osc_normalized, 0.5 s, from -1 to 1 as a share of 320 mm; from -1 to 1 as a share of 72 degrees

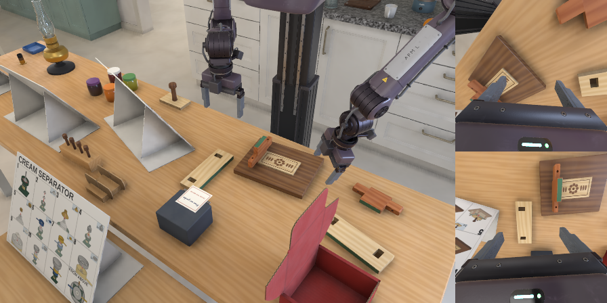R 372 -46 1039, 0 0 -100, 0 100 0, 110. L 327 280 900, -5 -31 -95, 72 64 -25, 96. Base. Camera 1160 473 1666, -64 -41 -65, -51 86 -4

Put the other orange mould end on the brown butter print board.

[0.001, 0.000, 0.000, 0.000, 0.000, 0.000, -1.00, 0.042, 0.372, -0.083, 0.330, 0.254, 0.303, -0.75, 0.000, 0.000, 0.000]
